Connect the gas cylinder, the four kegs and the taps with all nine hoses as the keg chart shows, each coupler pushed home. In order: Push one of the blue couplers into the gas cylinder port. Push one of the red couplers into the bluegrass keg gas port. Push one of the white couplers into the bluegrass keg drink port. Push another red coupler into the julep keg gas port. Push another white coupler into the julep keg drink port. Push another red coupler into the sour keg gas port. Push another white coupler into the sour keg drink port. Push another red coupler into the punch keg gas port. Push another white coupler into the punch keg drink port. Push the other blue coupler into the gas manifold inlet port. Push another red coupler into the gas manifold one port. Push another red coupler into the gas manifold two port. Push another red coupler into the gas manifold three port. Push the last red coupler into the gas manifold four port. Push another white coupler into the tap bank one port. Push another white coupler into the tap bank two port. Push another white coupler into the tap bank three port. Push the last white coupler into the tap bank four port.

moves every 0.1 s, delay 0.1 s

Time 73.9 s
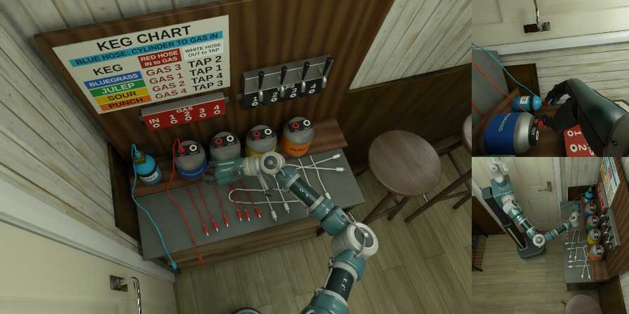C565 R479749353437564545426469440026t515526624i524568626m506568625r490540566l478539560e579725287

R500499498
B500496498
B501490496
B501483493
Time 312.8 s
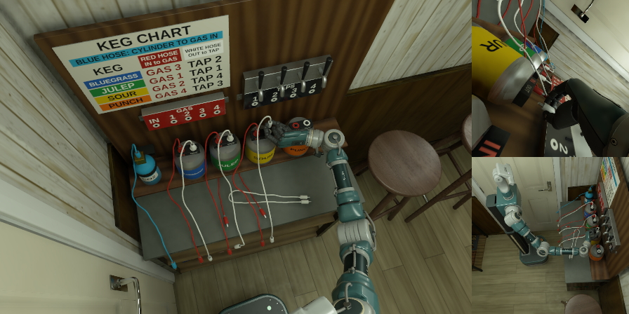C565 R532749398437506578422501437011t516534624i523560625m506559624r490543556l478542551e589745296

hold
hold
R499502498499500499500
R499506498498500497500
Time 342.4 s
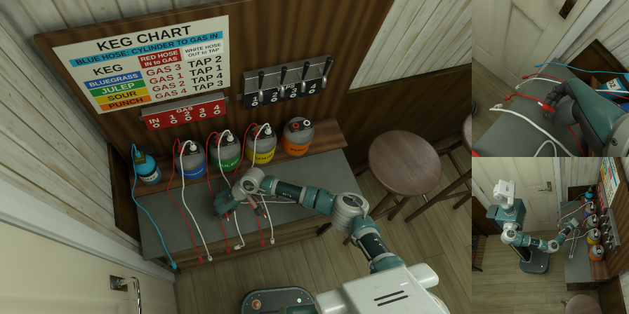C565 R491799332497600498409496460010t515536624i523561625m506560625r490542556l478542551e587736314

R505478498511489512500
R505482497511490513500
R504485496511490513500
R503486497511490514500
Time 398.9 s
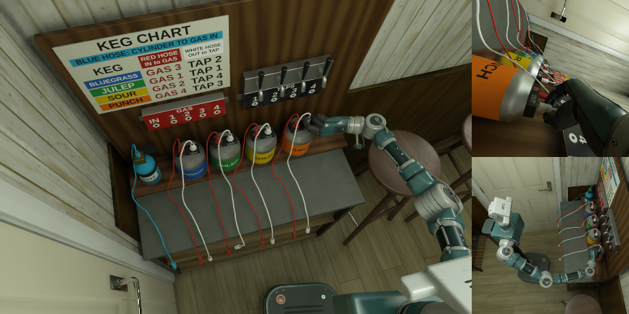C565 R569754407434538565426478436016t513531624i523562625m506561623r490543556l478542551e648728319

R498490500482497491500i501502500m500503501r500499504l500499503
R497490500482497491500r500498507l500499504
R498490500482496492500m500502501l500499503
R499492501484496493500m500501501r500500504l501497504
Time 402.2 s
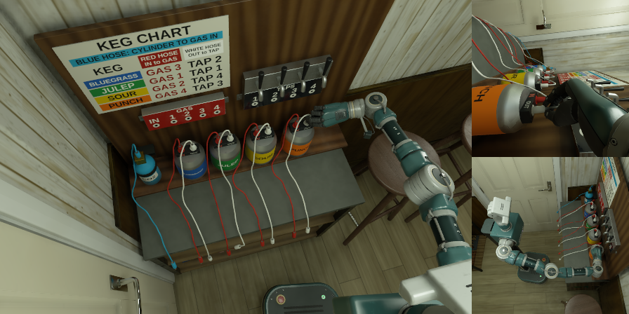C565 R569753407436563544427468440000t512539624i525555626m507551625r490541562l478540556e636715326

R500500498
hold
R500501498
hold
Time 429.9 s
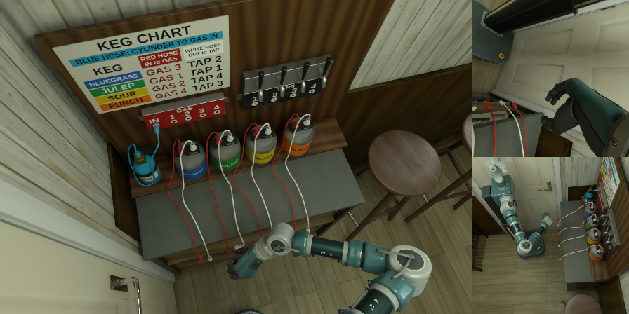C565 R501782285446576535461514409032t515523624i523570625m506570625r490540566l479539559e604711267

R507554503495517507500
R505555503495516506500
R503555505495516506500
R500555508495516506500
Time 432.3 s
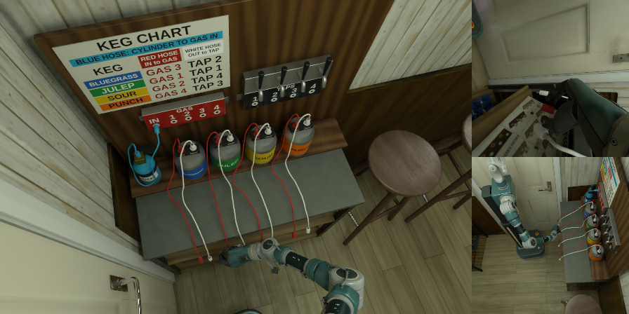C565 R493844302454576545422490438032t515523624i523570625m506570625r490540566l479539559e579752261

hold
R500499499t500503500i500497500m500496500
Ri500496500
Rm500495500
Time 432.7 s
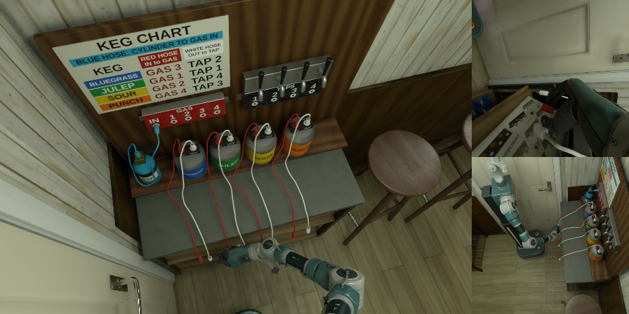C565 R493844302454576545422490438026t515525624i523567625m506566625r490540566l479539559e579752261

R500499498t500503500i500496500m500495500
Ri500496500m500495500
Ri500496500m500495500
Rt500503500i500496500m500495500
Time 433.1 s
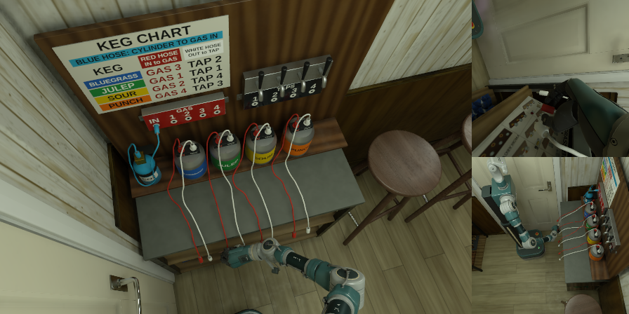C565 R493844301454576545422490438019t515528624i523563625m506560625r490540566l479539559e579752261

Ri500496500m500495500
Rt500503500i500496500m500495500
R499499499t500503500i500496500m500495500
Rt500499500i500496500m500500499
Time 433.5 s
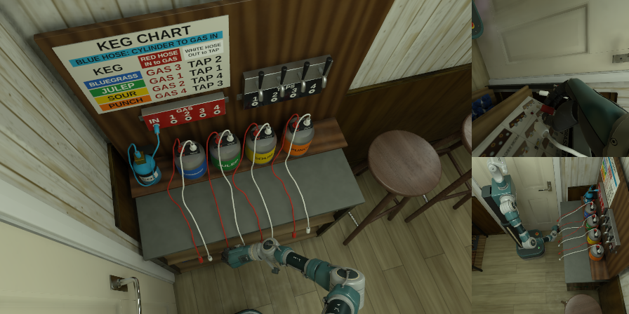C565 R493844301454576545422490438013t515529624i523558625m506556626r490540566l479539559e579752261

Ri500495500m500501499
Rt500501500i501500500m500498499
Rt501508499i500499499m500495499r500500499
Rt501513497i499498498m499493498r500500497l501500498
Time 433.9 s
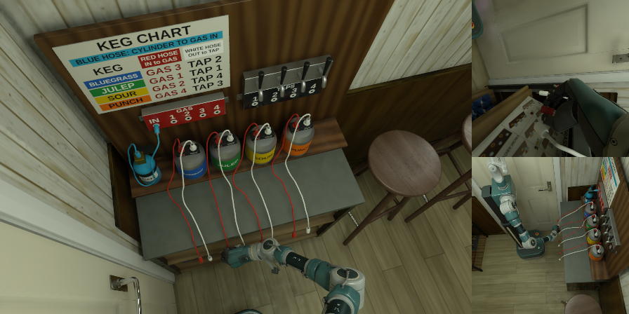C565 R493844301454576545422490438013t515529624i524557625m507556625r490540566l479539559e579752261

Rt501515496i498495498m499493497
Rt501513496i499494498r500500497l501500497
Rm500493497r500500497l501500497
R500495499t501516495i499491497m500491496
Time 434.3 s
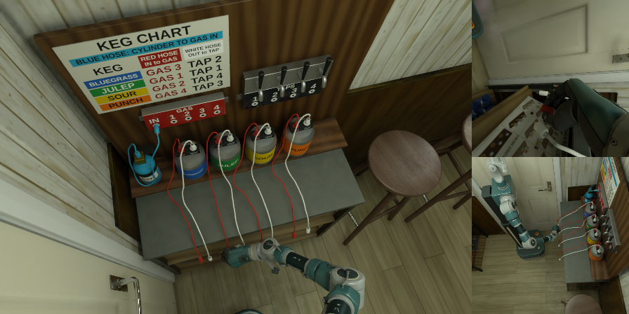C565 R493844301454576545422490438010t516531624i524557625m506555625r490540562l479539556e579752261

R500485498t501518495m499490496r500500497l500500498
R500473497r500500497l500500498
R500461497t501518494l500500498
R500453496500499500500
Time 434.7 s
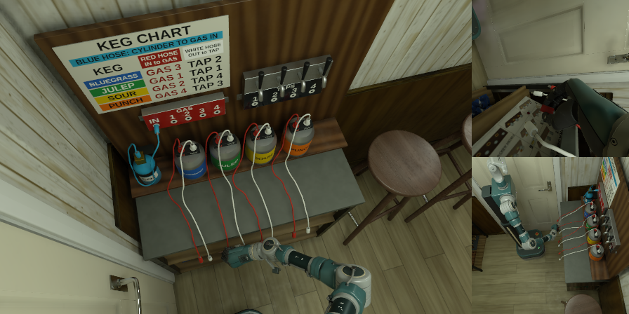C565 R493831301454576546422490438009t516531624i524557625m505554626r490540559l479539553e585746264

R500449497502498501500m500491495r500501498l500501498
R499450497505497502500
R498452497510494503500
R497456496514492504500r499501499l500501499
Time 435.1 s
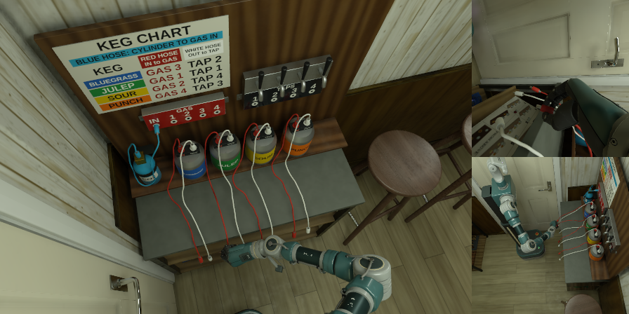C565 R493814300451572549425493434009t516531624i524557625m506554625r490541557l479540552e594732267

R497461497516490505500
R497467497516490505500
R497471499516490505500r500502499l500501500
R496473499517490505500
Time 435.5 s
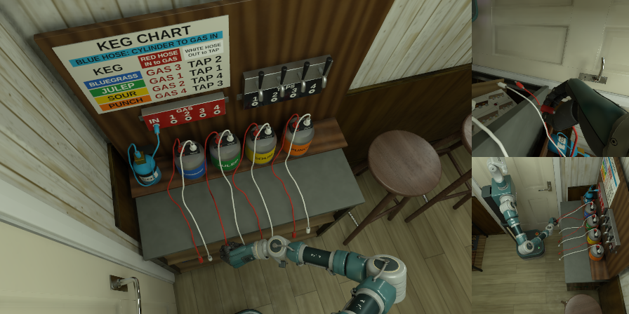C565 R491797300438555556436507423009t516531624i524557625m506554625r490542556l478541551e599727265

R496475499517490505500
R496476498517491504500
R497477499517491504500
R497478500517490505500
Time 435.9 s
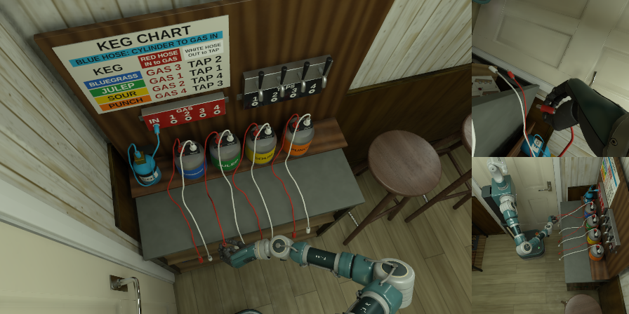C565 R490787300427537558446523419009t516531624i524557625m506554625r490543556l478542551e602725262

R496479500516490505500
R496480500516490505500
R496479500517490504500
R495479501517490504500
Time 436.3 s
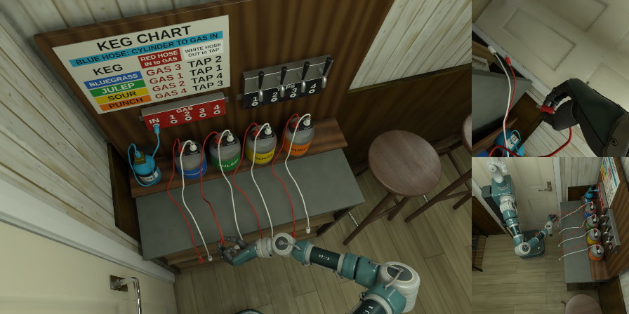C565 R488779300418521554455537418009t516531624i524557625m506554625r490543556l478542551e603725260

R495478502517491503500
R494478504517491503500
R494477506517490502500
R493477507517490501500
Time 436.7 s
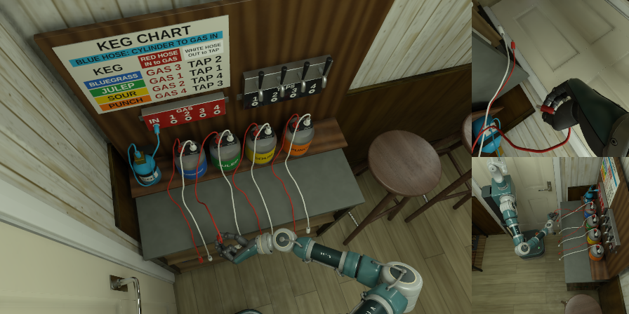C565 R486770301411506545465554424009t516531624i524557625m506554625r490543556l478542551e603724261

R492476509517490500500
R491476510517491499500
R490476513517491498500t500517495i498491497
R490475515518491496500
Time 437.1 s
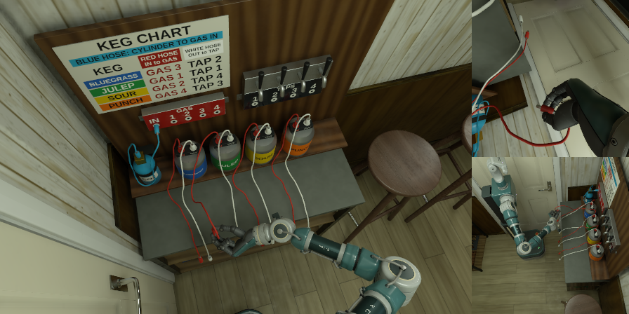C565 R482758307405497531477574437009t516531624i524557625m506554625r490543556l478542551e601723265

R489475517518492495500
R487475519517493494500
R486475522516494492500
R486476525516495490500
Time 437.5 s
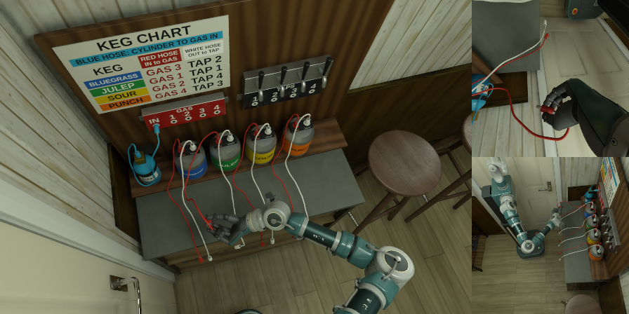C565 R478750314403500522489587452009t515531624i524556625m506554625r490543556l478542551e596721272

R485478526516496489500
R484479527516497488500
R484479528515498487500
R484480529514499487500
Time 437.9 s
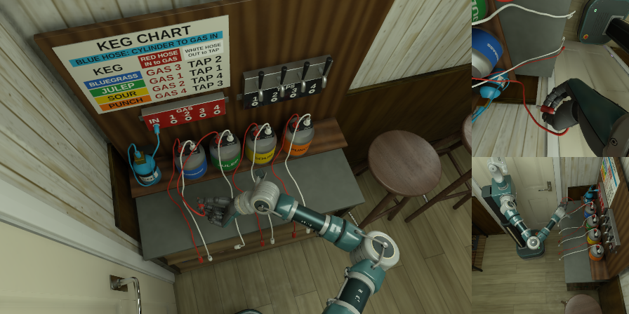C565 R471741327403514519509596475009t515531624i524556625m506554625r490543556l478542551e587719283

R483481530514499487500
R482482532514499486500
R482482534514499486500
R481483537514499486500
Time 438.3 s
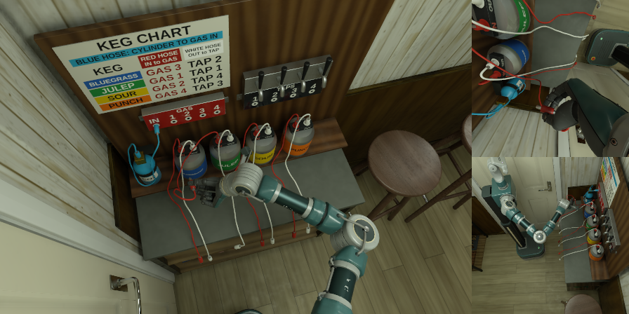C565 R465734342407529521528596494009t515531624i524556625m506554625r490543556l478542551e573714293

R481485540514499487500
R481490543512500489500
R483498545508500493500
R484503546504500497500
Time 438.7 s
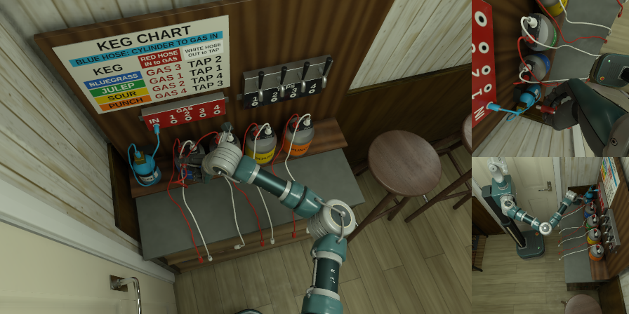C565 R459731358411538524541591507009t515531624i524556625m506554625r490543556l478542551e557708300

R486507547502500499500
R487506544
R489504537
R492502525
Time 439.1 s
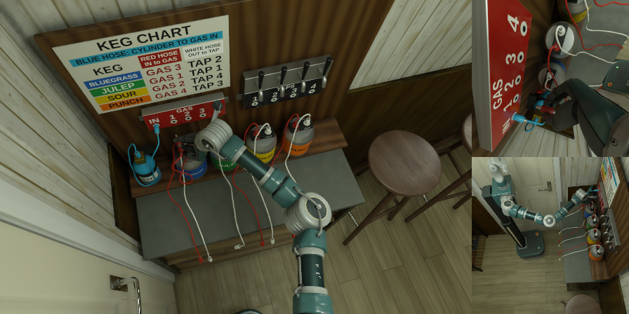C565 R453734378411539524542590508009t515531624i524556625m506554625r490543556l478542551e542706303

R496500512
hold
hold
R500500498500501500500
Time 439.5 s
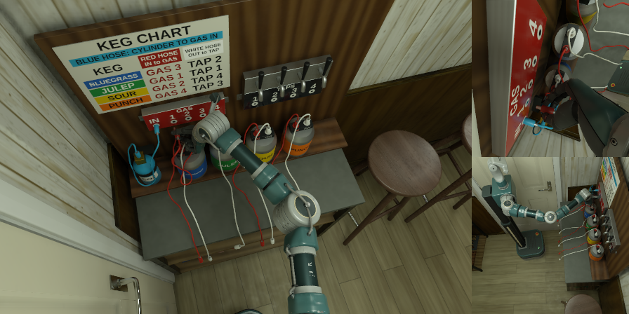C565 R453734380411538525541591508009t514531624i524556625m506554625r490543556l478542551e538705303

Rt502519494i498492497m500490495
hold
hold
hold
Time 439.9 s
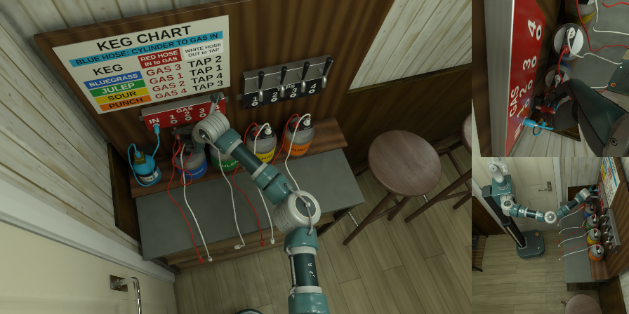C565 R453734380411539525542591508009t515531624i524556625m507554625r490543556l478542551e538705303

R500499497
hold
hold
hold
R498500500502503500500
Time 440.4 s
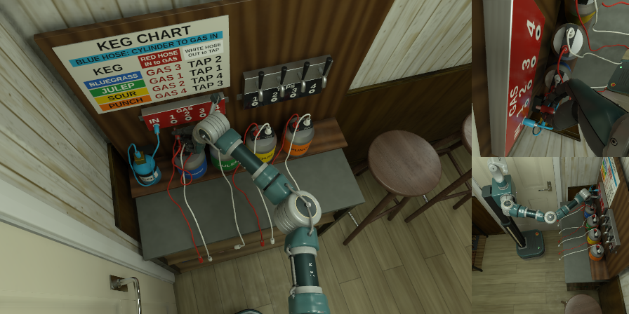C565 R453734380411539525542591508009t515531624i524556625m507554625r490543556l478542551e539705303

R496500503503506501500
R495500505504507501500
R495500505503506501500
R496500505502504500500
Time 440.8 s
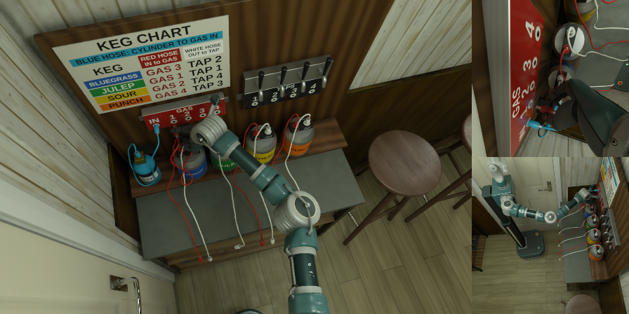C565 R452734383414536535541591508009t515531624i524556625m507554625r490543556l478542551e538705303

R498500507
R498499507
R497499506
R498499503
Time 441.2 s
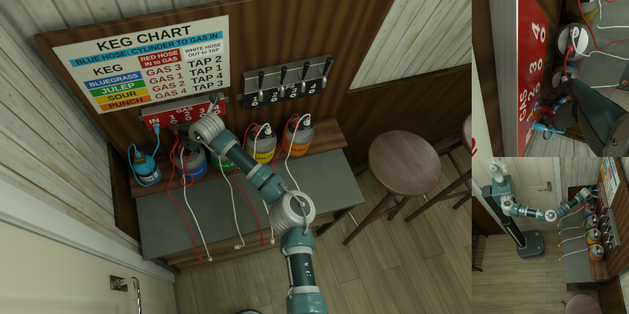C565 R451734386414536536542591508009t515531624i524556625m507554625r490543556l478542551e534704304

hold
hold
hold
R499500496
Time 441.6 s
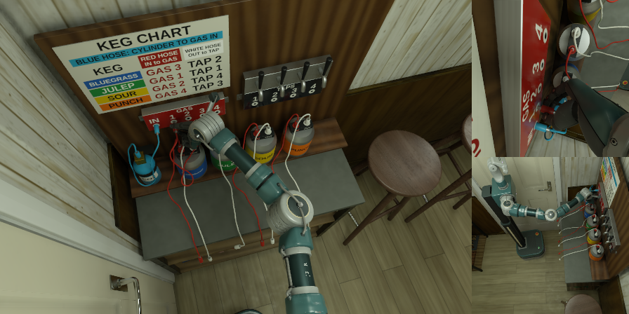C565 R451734387414536536542591508009t515531624i524556625m507554625r490543556l478542551e534704304

R500500493
R501500490
R502499490t503519494i498493497
hold
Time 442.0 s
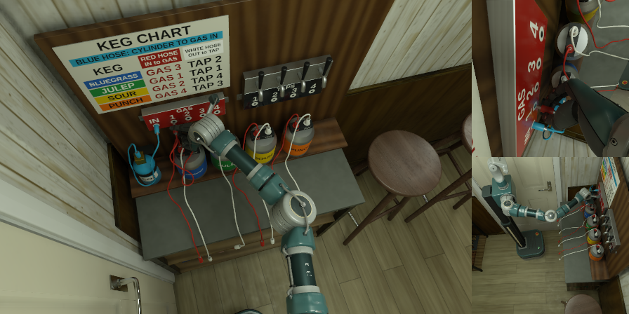C565 R451734384414536536542591508009t515531624i523556625m507554625r490543556l478542551e537705303

hold
hold
hold
R500499501501499500500
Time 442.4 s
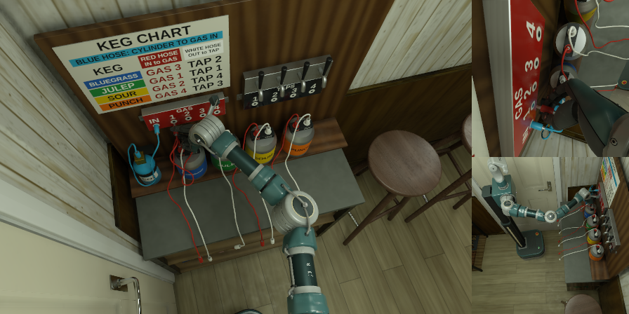C565 R451734384414536536542591508009t516531624i523556625m507554625r490543556l478542551e537705303

R500499504502499500500
R498499506
R497499506
hold
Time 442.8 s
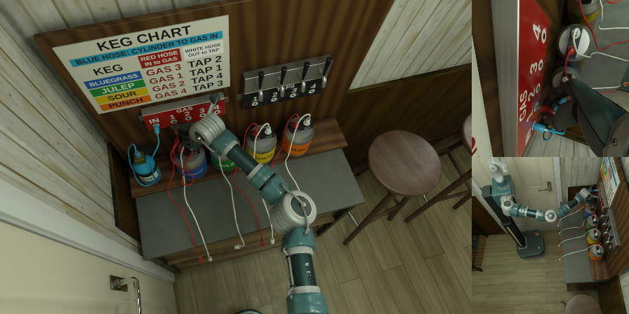C565 R451735386414536535542590510009t515531624i523556625m507554625r490543556l478542551e535705303

hold
hold
hold
R500499498
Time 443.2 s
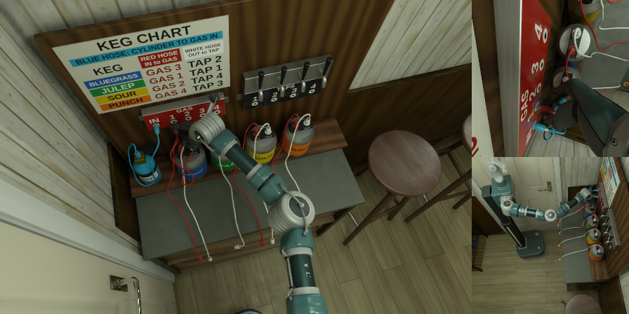C565 R451734386414536535542590510009t515531624i523556625m507553625r490543556l478542551e534704303

R500499495
R501499492
R502499490
hold
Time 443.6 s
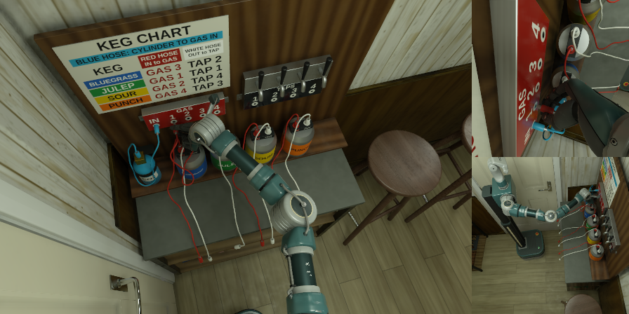C565 R452734384414536536542590510009t516531624i523556625m507553625r490543556l478542551e537705303

hold
hold
hold
R497500500502500501500
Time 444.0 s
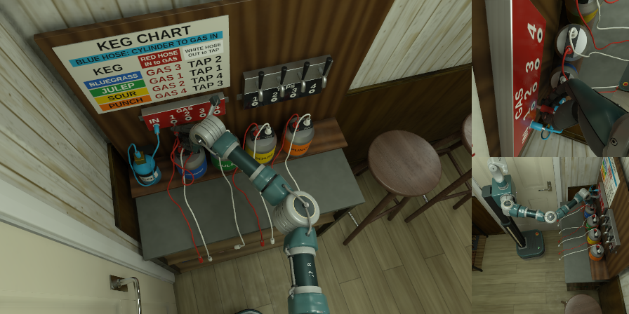C565 R452734384414536536541590510009t516531624i523556625m507553625r490543556l478542551e538705303

R496501502504500502500
R495502504
R497500505
R498499503
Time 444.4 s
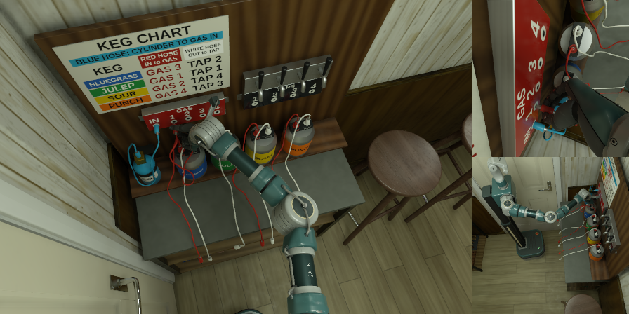C565 R451735386413533537540591513009t515531624i523556625m507554625r490543556l478542551e536706303

Rt502519494i499494498m499490494
hold
hold
hold
